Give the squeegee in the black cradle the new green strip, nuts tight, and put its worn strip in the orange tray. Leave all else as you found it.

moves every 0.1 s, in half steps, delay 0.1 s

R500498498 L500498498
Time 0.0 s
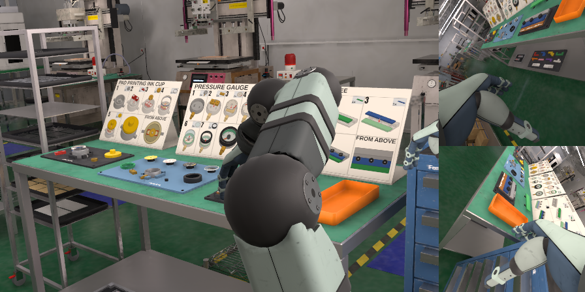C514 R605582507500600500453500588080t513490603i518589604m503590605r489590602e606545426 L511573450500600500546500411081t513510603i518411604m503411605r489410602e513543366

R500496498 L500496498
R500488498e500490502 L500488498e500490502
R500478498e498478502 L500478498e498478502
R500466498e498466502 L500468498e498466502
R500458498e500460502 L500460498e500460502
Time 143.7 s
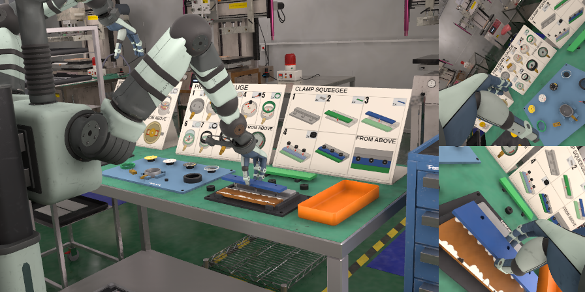C514 R519609593499600498563502578031t512515605i520558606m505558606r491536547e486506533 L430520654500600500436500423081t513510603i518411604m503411605r489410602e352490620

R504498507
R510498517499500498500t501518497i499491498m500492498
R519498528499500496500t501518496m500492497
R527498537
R529502537501500496500t501517497
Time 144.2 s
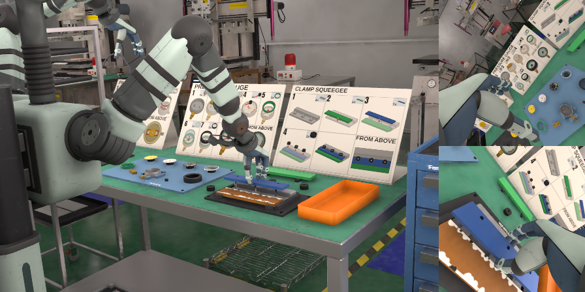C514 R522610597500600497563502578031t512515605i520558606m505559605r491536547e486507537 L430520654500600500436500423081t513510603i518411604m503411605r489410602e352490620

R526510532
R515516521501500496500t501516497i499492498m499493498
R504518507t501515497
R500514500
R498508499
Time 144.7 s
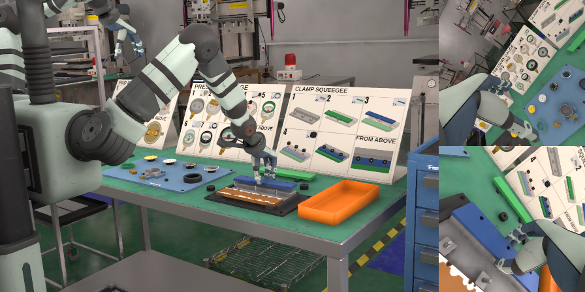C514 R527613604503600497563500578031t512515605i519558606m505558605r491536547e489512544 L430520654500600500436500423081t513510603i518411604m503411605r489410602e352490620

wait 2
Rt502516497
Rt502517497m500492497
Rt501513498i500494498m500494498
Rt500504500i500498500m500498500
Rt500499500i500501500m500501500
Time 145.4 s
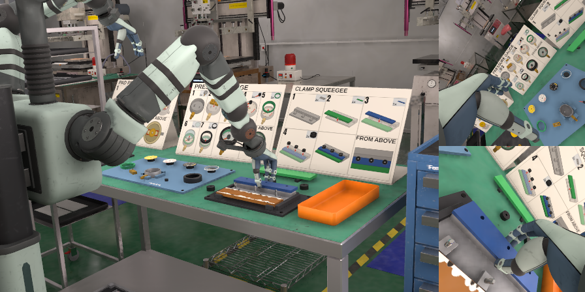C514 R528615604503600498563500578031t512514605i520558605m505559605r491536547e490512544 L430520654500600500436500423081t513510603i518411604m503411605r489410602e352490620

hold
Rt500499500i500501500m500501500
Rm500501500
Rt500497500i500503500m500503500
R498494499t500495500i500508500m500508500r500499502
R498488499t500492500i500511500m500510500r500498505
R498478499t501495500m500508500r500498506
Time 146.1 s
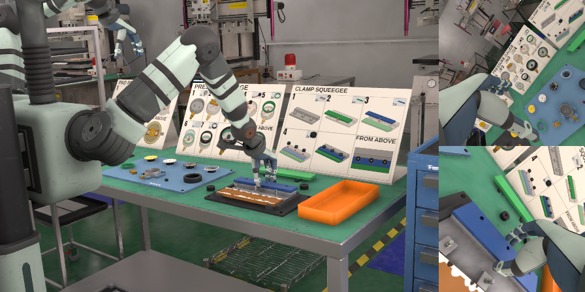C514 R528614604503600498563500578044t512509605i520566606m505566606r491536548e490512544 L430520654500600500436500423081t513510603i518411604m503411605r489410602e352490620

R496474493t501498500r500499505
R485478465t500501500r500500504
R474488437502500501500
R466496420506500502500
R467502418506500502500
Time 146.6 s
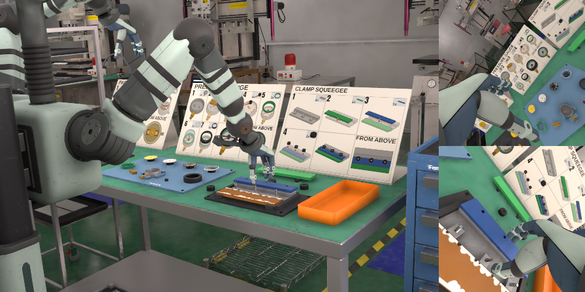C514 R524609595503600499563499578052t512506605i520572606m505572606r491534555e487508537 L429520654500600500436500423081t513510603i518411604m503411605r489410602e352490620

R475516441504500501500
R484528469504500501500
R493534488
R497528497
R498520499
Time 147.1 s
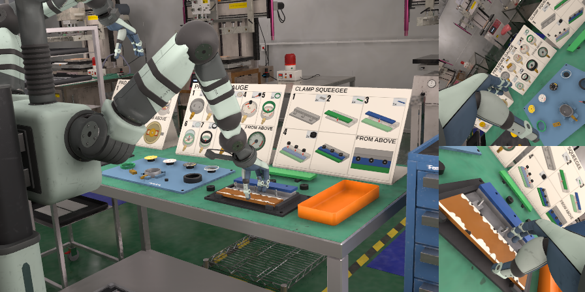C514 R520616584502600502563497578052t512507605i520572606m505572606r491534555e490510524 L430520654500600500436500423081t513510603i518411604m503411605r489410602e352490620

R498512499
R498506499
Rm500501500
hold
hold
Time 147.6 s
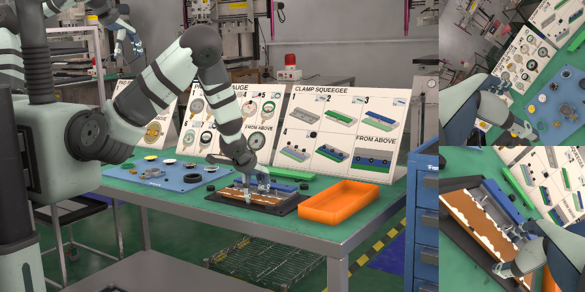C514 R520618584502600503563497578052t512507605i520572606m505572605r491534555e492512525 L429520654500600500436500423081t513510603i518411604m503411605r489410602e352490620

R498500501t500502500i500498500m500497500
Rt500506500i500494500m500493500
Rt500509500i500491500m500490500
R498500499t500510500i500490500m500490500
Rt500498500i500495500m501500500
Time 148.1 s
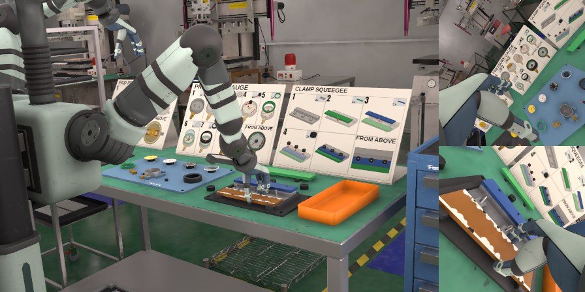C514 R520618584502600503563497578042t512511605i520566606m505565605r491534555e492512526 L429520654500600500436500423081t513510603i518411604m503411605r489410602e352490620

Rt501504499i500498499m500498499
Rt501515497i499494498m500494498r500500498
Rt502524495i499490498m500490497
R496498499t502525495i499488498m500488497r500500498
R498496499t502525495i499487498m499487497r500500498
R498492499i499486498r500500498
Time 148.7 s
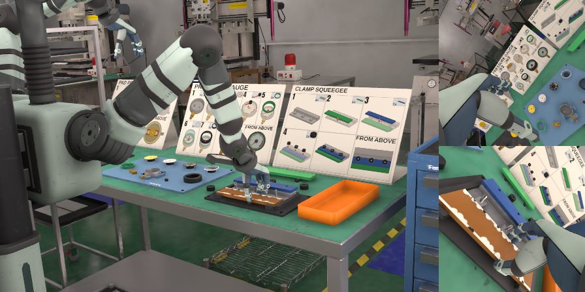C514 R520618584502600502563497578039t513512604i520564605m506564605r491534553e492512526 L430520654500600500436500423081t513510603i518411604m503411605r489410602e352490620

R498488499t502525494r500500498
R496478499r500500498e490490491
R496468499e484484489
R498458499r500501498e476478489
R498456499e474476491
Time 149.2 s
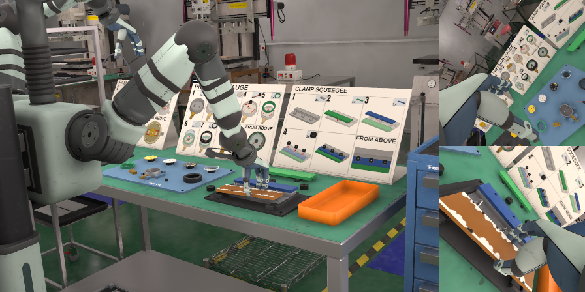C514 R520613584502600502563497578039t513512605i520564606m505564605r491534550e489510524 L430520654500600500436500423081t513510603i518411604m503411605r489410602e352490620

R498470499e485486496
Rt501525494r500501498e496496499
hold
hold
R512498493500518500500
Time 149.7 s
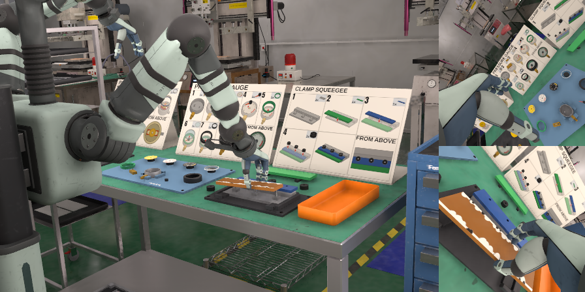C514 R520608584502600502563497578039t512512604i520564606m505564605r491536547e485506522 L430520654500600500436500423081t513510603i518411604m503411605r489410602e352490620

R531496486500538500500
R552496477502554501500
R566498473502564501500
R577498470502568501500
R583496469502568501500
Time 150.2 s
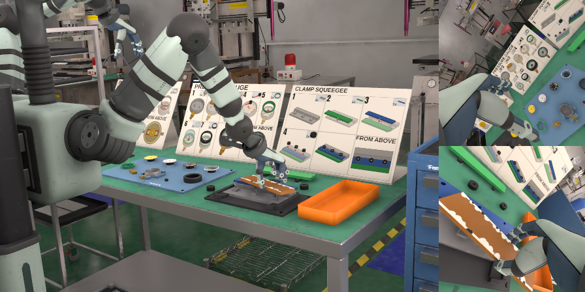C514 R533608579502600502590497544039t512512604i520564606m505564605r491536547e485505529 L429520654500600500436500423081t513510603i518411604m503411605r489410602e352490620

R585496470502568501500
R585496472502568501500
R582496473502566499500
R582496473502568499500
R577496478502568499500
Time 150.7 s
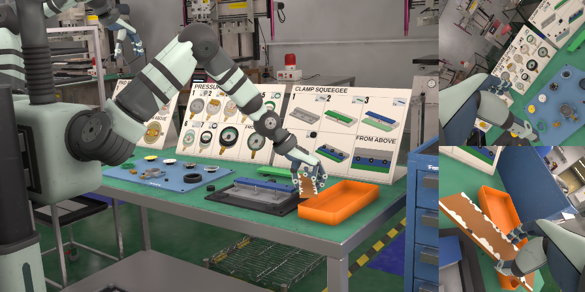C514 R556608571503600503598498482039t512512604i520564606m505564605r491536547e489511543 L430520654500600500436500423081t513510603i518411604m503411605r489410602e352490620

R572496481502566499500
R553502488502556499500
R533506493503544497500
R513502497501526496500
hold
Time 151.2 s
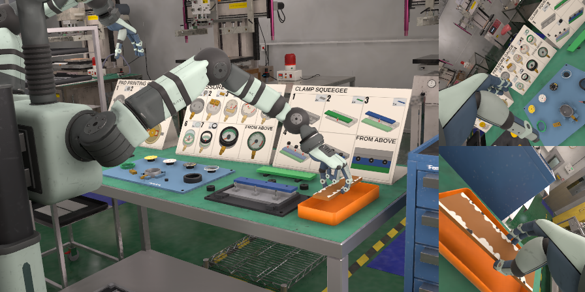C514 R572609568505600504577498436039t512512604i520564606m505564605r491536547e495525556 L430520654500600500436500423081t513510603i518411604m503411605r489410602e352490620

R498496499
hold
hold
R494518498500498500500
R493538496
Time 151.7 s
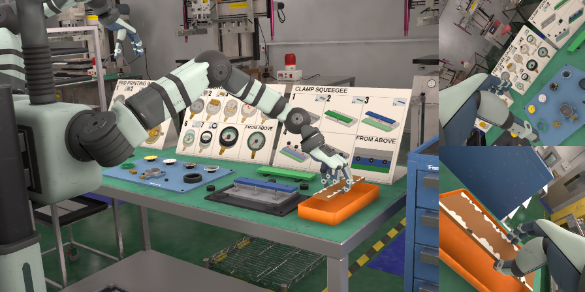C514 R572610568506600504576498435039t512512604i520564606m505564605r491536547e495527557 L430520654500600500436500423081t513510603i518411604m503411605r489410602e352490620

R493546496500498500500
R496544499
R498530501
R498514499
hold
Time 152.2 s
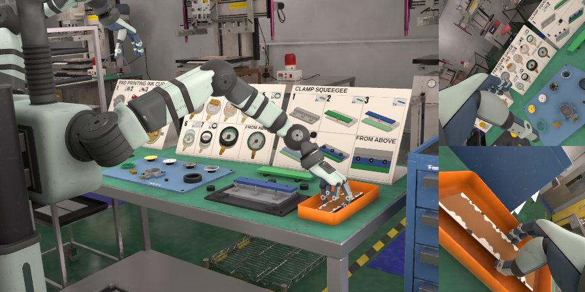C514 R571621568506600504576498436039t512512604i520564606m505564605r491536547e498533558 L430520654500600500436500423081t513510603i518411604m503411605r489410602e352490620

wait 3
Rt501513499i499493499m500494499
Rt500501500i500500501m500499500
Rt500499500i500501500m500501500
hold
Rt500500499i500501500m500501500
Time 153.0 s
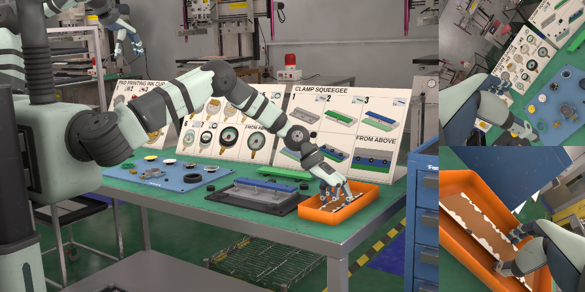C514 R571621568506600504576498436043t512509605i520565606m505565605r491536547e498533558 L430520654500600500436500423081t513510603i518411604m503411605r489410602e352490620

Ri500501500m500501500
R498488499t500496500i500505500m500505500
R498478499t500493500i500508499m500510500r500499504
R496462499t500492500i500510499m500511500
R495448503500498500500i500508499r500499504
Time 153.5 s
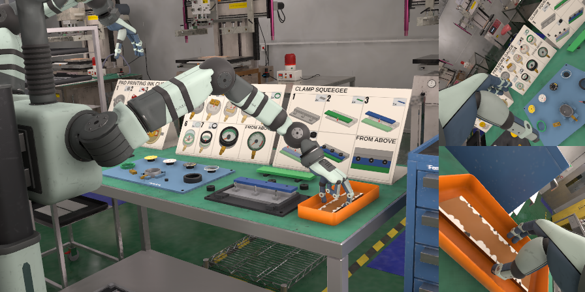C514 R571618568506600504577498436055t512504604i520572606m505573605r491535549e498532558 L430520654500600500436500423081t513510603i518411604m503411605r489410602e352490620

R492442523500484500500r500499504
R485446548498468499500i500502500r500499504
R477468575498456501500
R473488596498446501500
R472496606498442499500
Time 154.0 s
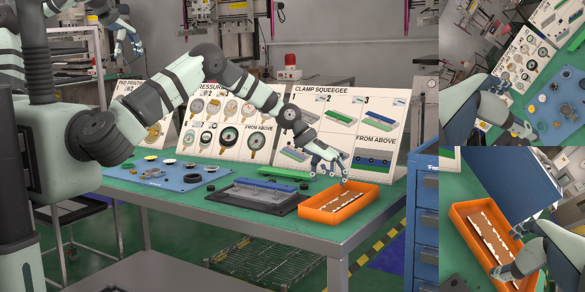C514 R568607580504600504590498457064t512501604i520578605m505578605r491534555e493523557 L429520654500600500436500423081t513510603i518411604m503411605r489410602e352490620

R472498608498440499500
R470498606498442499500
R470498606500442500500
R470498606500440500500
R471498604498440499500
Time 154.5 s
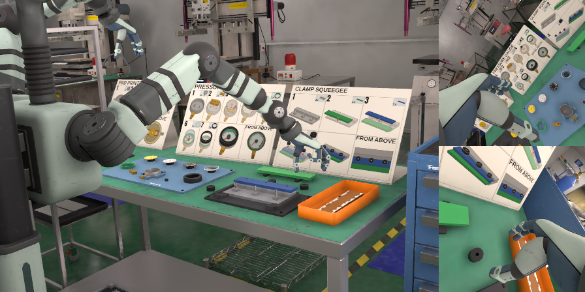C514 R560607609502600503599497512065t512501604i520578605m505578605r491534555e489522564 L429520654500600500436500423081t513510603i518411604m503411605r489410602e352490620

R471498604498442499500
R473498605499442498500
R475508597501442498500
R477520581501444498500
R486532550501450498500
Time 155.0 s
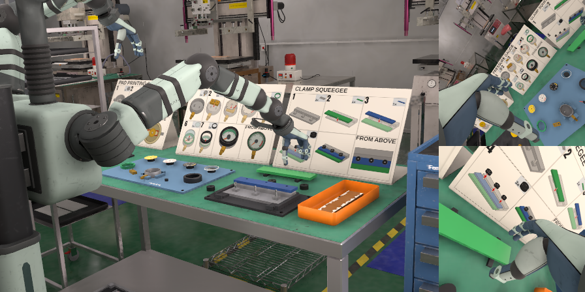C514 R553608637502600502579497562065t512501604i520578605m505578605r491534555e488529571 L429520654500600500436500423081t513510603i518411604m503411605r489410602e352490620

R494536521500460500500
R497524503500478500500
hold
hold
hold
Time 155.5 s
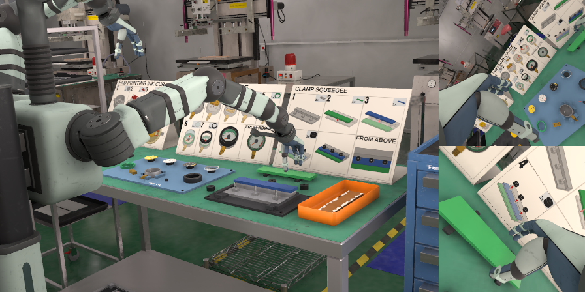C514 R552614642502600502561497579065t512501604i520578605m505578605r491534555e491538572 L430520654500600500436500423081t513510603i518411604m503411605r489410602e352490620

R498512501500500500500t501504500i500497500m500498500
R497526503t501507500i500494500m500495500
R498530501t500510500i500491500m500492500
R498522499t500511500i500490500m500490500
R498512499t500512500i500489500m500489500
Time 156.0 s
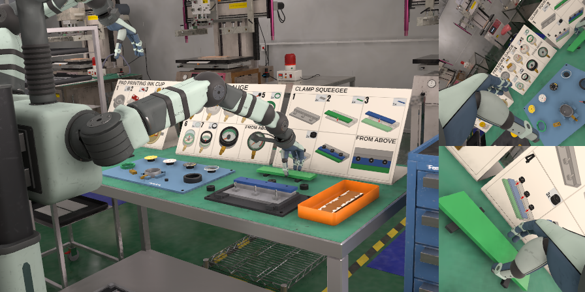C514 R552620642502600502561497579049t513509604i520570605m505571605r491534555e492541573 L430520654500600500436500423081t513510603i518411604m503411605r489410602e352490620

Rt500510500m500489500
Rt500505500i499499500m500499499
Rt501515498i499495499m500496498r500500498
Rt502524495i499491499m500492497
R498498499i499489498r500500498
Rt502524494i499486498m500487497r500500498
Rr500500498
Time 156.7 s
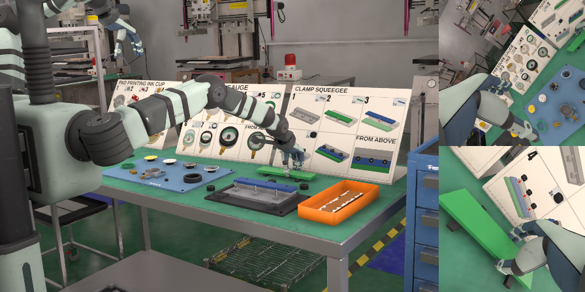C514 R552620643502600502561497579039t512514604i520566605m505567605r491534553e492543574 L429520654500600500436500423081t513510603i518411604m503411605r489410602e352490620

Rr500500498
Rt502524494r500500498
R498494499
R498488499r500501498
R497476497
R497464497
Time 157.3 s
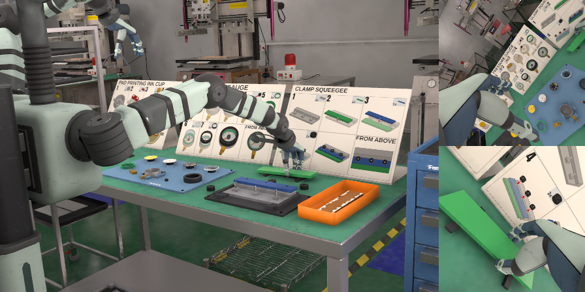C514 R552619643501600502561497579039t512514604i520566605m505566605r491535549e492542574 L430520654500600500436500423081t513510603i518411604m503411605r489410602e352490620

R498450499r500501498
R498446499
R497462497
hold
R498498499
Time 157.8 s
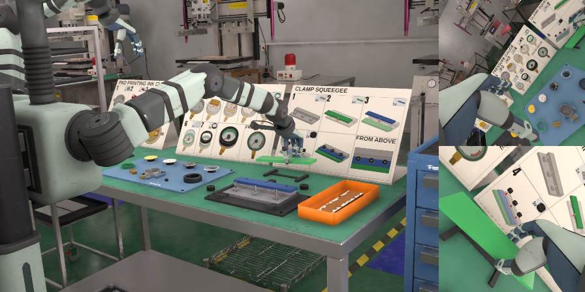C514 R552609642502600502561497579039t512514605i520566605m505566605r491536547e491536572 L429520654500600500436500423081t513510603i518411604m503411605r489410602e352490620

hold
hold
R487498480
R476496458502500501500
R463494433503502503500
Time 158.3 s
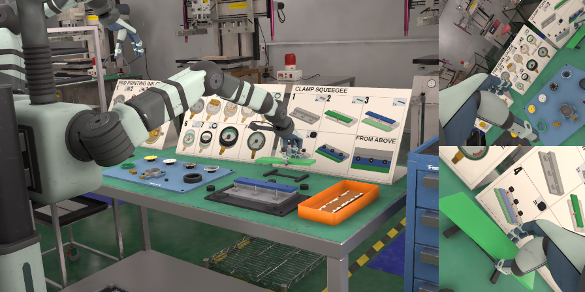C514 R551609640502600502561497579039t512514605i520566605m505566605r491536547e490534571 L430520655500600500436500423081t513510603i518411604m503411605r489410602e352490620

R451496416
R445496406501502502500
R443498399e493440429
R440498396501502502500
R438498395501502504500t503525494
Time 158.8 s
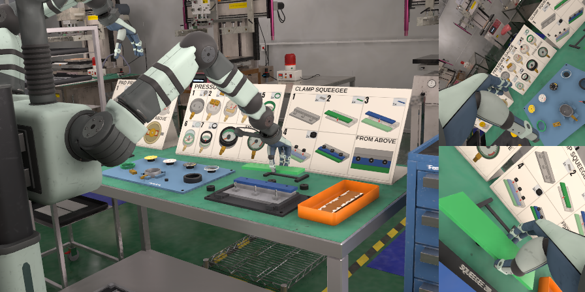C514 R538609616500600504563496578039t512514605i520566605m505566605r491536547e488516556 L429520654500600500436500423081t513510603i518411604m503411605r489410602e352490620

R440498396
R439498398501500504500
R442502403
R449508415501502502500
R468522443
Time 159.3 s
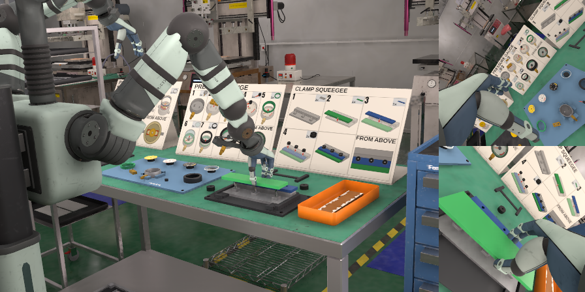C514 R522609589498600506564497577039t513514605i520566605m505566605r491536547e484505535 L429520654500600500436500423081t513510603i518411604m503411605r489410602e352490620

R483532472499502502500
R494526490
R499508498499500502500
R498498499
hold
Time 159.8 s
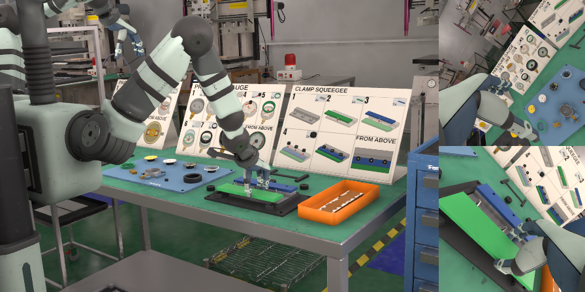C514 R520614584497600506565498576039t513514605i520566605m505566605r491536547e487507531 L430521655500600500436500423081t513510603i518411604m503411605r489410602e352490620

hold
R498500501501498498500
R498502501
R498504501
R498506499
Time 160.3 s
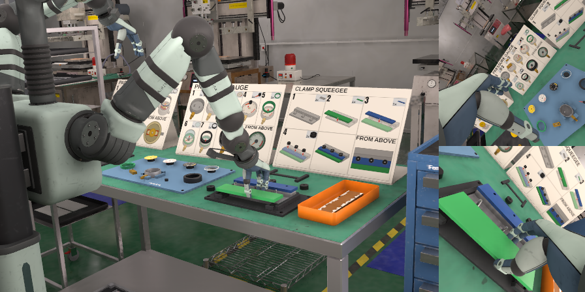C514 R520615584497600506564497577039t513514605i520566605m505566605r491536547e487507530 L430520654500600500436500423081t513510603i518411604m503411605r489410602e352490620

R500504500
R499502502
R499504502
R498506501
R498506499
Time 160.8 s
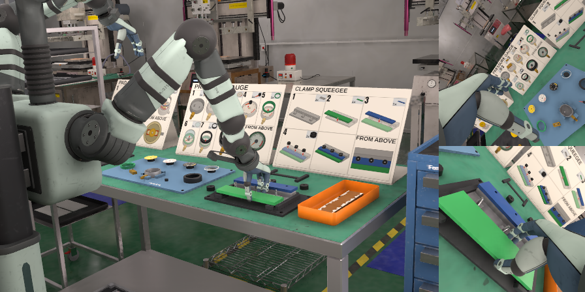C514 R520617584497600506564497577039t513514605i520565605m505566605r491536547e488509531 L430520654500600500436500423081t513510603i518411604m503411605r489410602e352490620

R498506499
hold
hold
R498500499498500499500
hold
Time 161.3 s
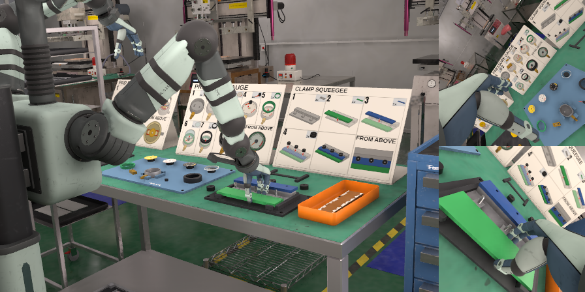C514 R520618584498600506564497577039t513513605i520565605m505565605r491536547e489510532 L429520654500600500436500423081t513510603i518411604m503411605r489410602e352490620

hold
Rt501519496i499490499m500492499
Rt500507500i500497500m500497500
Rt500499500i500501500m500501500
hold
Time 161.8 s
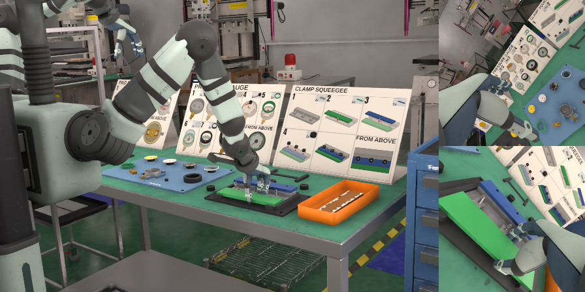C514 R520618584498600506564497577041t513512605i520566606m505566605r491536547e489510532 L429520654500600500436500423081t513510603i518411604m503411605r489410602e352490620

Ri500501500
Rt500500499i500501500m500502500
R498496499t500498500i500503500m500504501
R498490499t500494500i500506500m500509501r500499502
R498478499t500492500i500508500m500510500r500498505
R497468503t500495500i500505500m500505500r500498505
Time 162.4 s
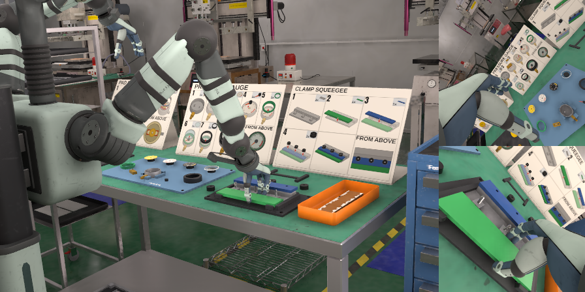C514 R520617584498600505564497577049t513508605i520570606m505571606r491536547e489509532 L430520654500600500436500423081t513510603i518411604m503411605r489410602e352490620

R504454522t500498500m500501500r500499505
R513446543496498499500m500499500r500500504
R526462570495498496500
R530488585495498496500
R524510571495498496500
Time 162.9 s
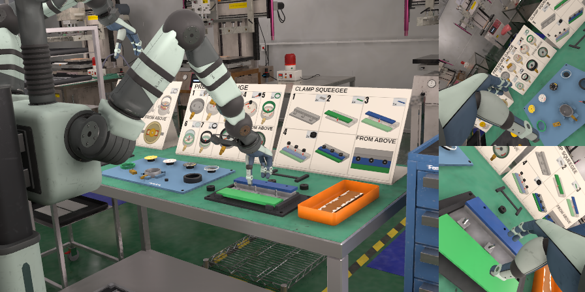C514 R523607593499600503563498577059t513503605i520575606m505575605r491534555e483504537 L429520654500600500436500423081t513510603i518411604m503411605r489410602e352490620

R515520544
R505514518498500499500
hold
hold
R498498499501500498500
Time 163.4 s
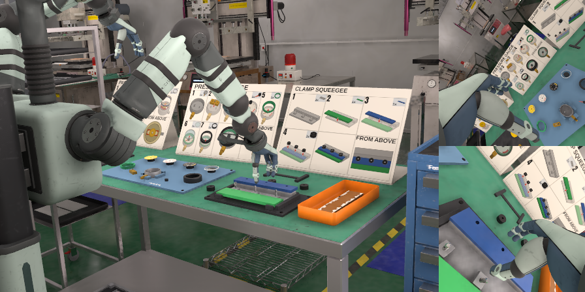C514 R527610604499600500563500578059t513503605i520575606m505575605r491534555e484508548 L430520654500600500436500423081t513510603i518411604m503411605r489410602e352490620

hold
hold
R498508499t500501500m500498500
R499518498t500505500i500497500m500495500
R499522498t500508500i500493500m500492500
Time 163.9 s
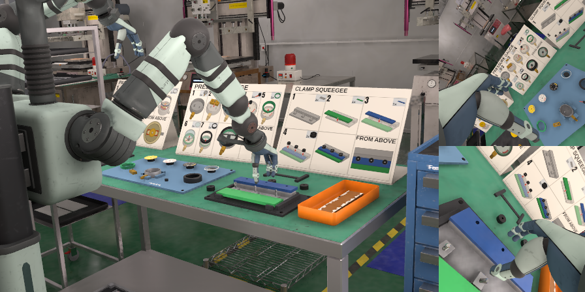C514 R527611604500600500563500578058t513503605i520575606m505575605r491534555e484508548 L429520654500600500436500423081t513510603i518411604m503411605r489410602e352490620

R498518499t500510500i500490500m500490500
R498510499t500511500i500490500m500489500
R498502499t500509500i500495500m500495500
Rt500499500i500495500m500495500
Rt500503499i499497499m500498499
